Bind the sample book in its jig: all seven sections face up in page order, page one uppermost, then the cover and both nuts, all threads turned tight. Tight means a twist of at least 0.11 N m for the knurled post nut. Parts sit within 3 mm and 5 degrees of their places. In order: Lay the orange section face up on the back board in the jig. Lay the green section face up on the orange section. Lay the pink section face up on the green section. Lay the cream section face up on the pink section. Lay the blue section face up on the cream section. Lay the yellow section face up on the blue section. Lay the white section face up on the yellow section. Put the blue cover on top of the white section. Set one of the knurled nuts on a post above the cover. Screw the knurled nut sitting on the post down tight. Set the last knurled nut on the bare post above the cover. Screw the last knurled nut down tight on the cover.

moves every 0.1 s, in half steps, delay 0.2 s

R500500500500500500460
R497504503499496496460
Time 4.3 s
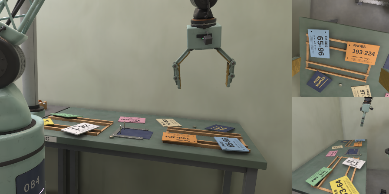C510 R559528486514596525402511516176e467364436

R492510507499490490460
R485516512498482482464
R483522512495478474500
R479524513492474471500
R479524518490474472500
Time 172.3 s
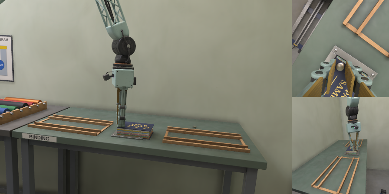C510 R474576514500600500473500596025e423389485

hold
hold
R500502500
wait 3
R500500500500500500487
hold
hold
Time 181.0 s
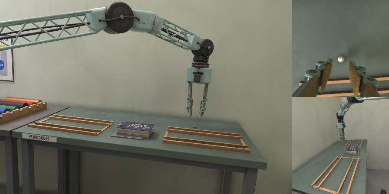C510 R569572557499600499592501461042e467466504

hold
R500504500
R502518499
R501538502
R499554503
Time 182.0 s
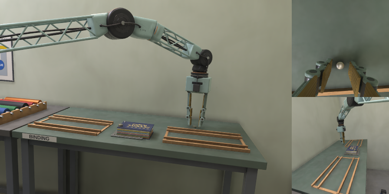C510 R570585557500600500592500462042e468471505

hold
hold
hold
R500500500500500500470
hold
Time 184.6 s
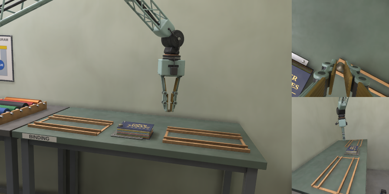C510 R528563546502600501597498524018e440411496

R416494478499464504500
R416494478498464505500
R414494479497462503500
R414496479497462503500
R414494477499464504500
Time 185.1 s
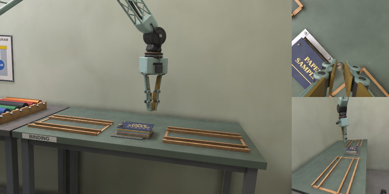C510 R505561539502600501583498555018e428397493

R416494478499464504500
R423498480498466505500
R433502483497470503500
R451510487497478503500
R465514491499484504500
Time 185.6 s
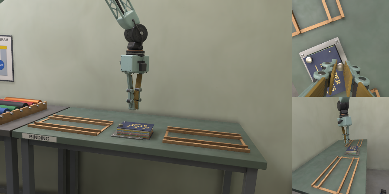C510 R484560534502600501561498579018e417387490

R482512496
hold
R500500500500500500500
hold
hold
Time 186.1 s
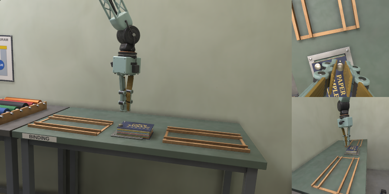C510 R478562532500600500553500585018e416386490

R500520500
R500538500
R500548500
R497538499
R499528498
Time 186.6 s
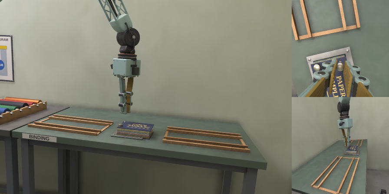C510 R478568532500600500553500585018e419390493

R500522500
R500516500
R501512502
R500512500
R500510500
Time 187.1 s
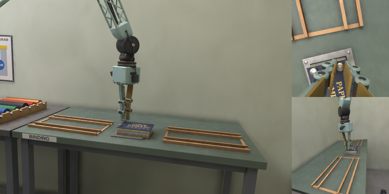C510 R478574532500600500553500585018e422393494

R500508500
hold
hold
R500506500500534500500
R500506500500568500500
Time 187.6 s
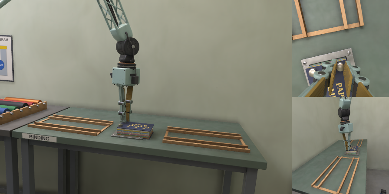C510 R478575532500600500553500585018e423393495

R500506500500582500500
R500506500500582500500
R500506500500584500500
R500506500500584500500
R500506500500584500500
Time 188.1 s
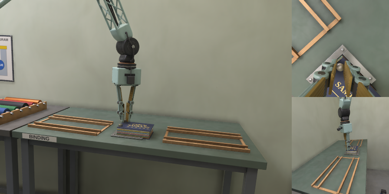C510 R478575532500600500594500533018e423393495

R500506500500584500500
R500506500500586500500
R500506500500584500500
R500506500500584500500
R500506500500584500500
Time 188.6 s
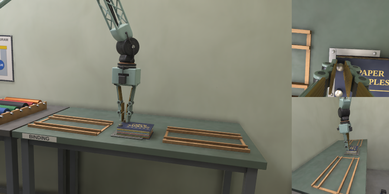C510 R478576532500600500591500459018e423393495

R500506500500584500500
R500506500500584500500
R498506501500584500500
R498506501500584500500
R498504501500584500500
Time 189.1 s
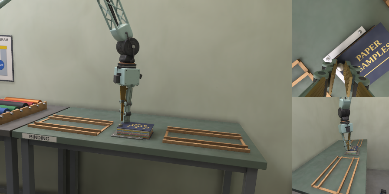C510 R478576532500600500538500408018e423393495

R500504500500584500500
R498504501500584500500
R498504501502584499500
R498504501502584499500
R498504501501584502500
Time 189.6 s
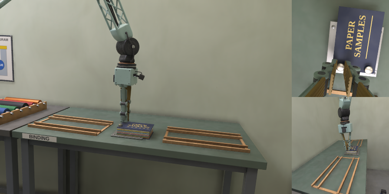C510 R478576532501600500464500407018e422393495

R498504501501584502500
R498504501501584502500
R498504501500584500500
R498504501500584500500
R498504501500584500500
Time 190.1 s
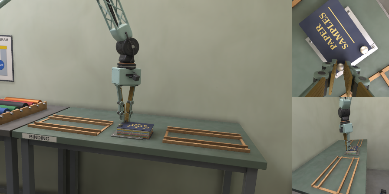C510 R478576532500600500410500456018e422393495

R498504501501584502500
R498504501501584502500
R498504501500584500500
R498504501500584500500
R498504501500584500500
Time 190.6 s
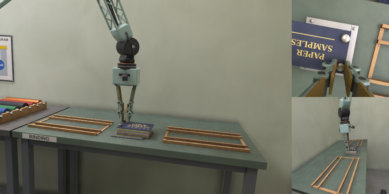C510 R478576532500600500405500530018e422393495

R498504501501564502500
R498504501500532500500
hold
hold
R500504500501500502510
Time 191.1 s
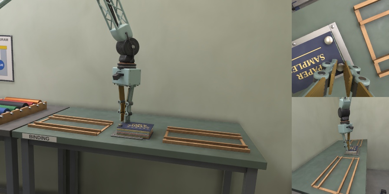C510 R478576532501600500427501568018e422393495

R498504501501500502507
hold
hold
hold
R502500499500478500500
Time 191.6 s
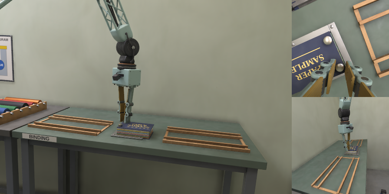C510 R477576532500600500427500568025e423394495

R500500500500446500500
R500500500500422500500
R500500500500416500500
R500500500500416500500
R500500500500416500500
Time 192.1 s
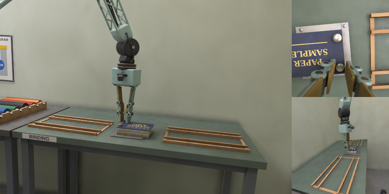C510 R477576532500600500403500526025e423394495

R500500500500416500500
R500500500500416500500
R500500500500416500500
R500500500500416500500
R500500500500416500500
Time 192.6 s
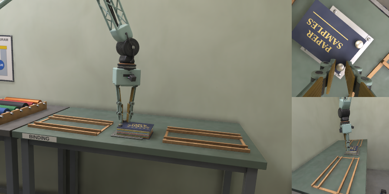C510 R477576532500600500412500452025e423394495

R500500500500416500500
R500500500500416500500
R500500500500416500500
R500500500500416500500
R500500500500416500500
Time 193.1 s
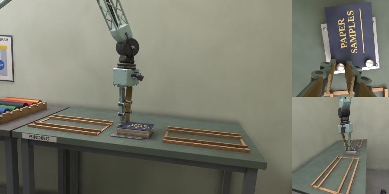C510 R477576532500600500471500404025e423394495

R500500500500416500500
R500500500500416500500
R500500500500416500500
R500500500500416500500
R500500500500416500500
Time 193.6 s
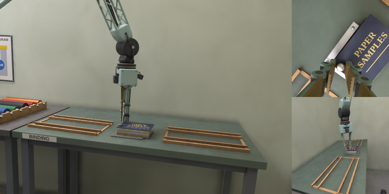C510 R477576532500600500545500411025e423394495

R500500500500416500500
R500500500500416500500
R500500500500416500500
R500500500500416500500
R500500500500416500500
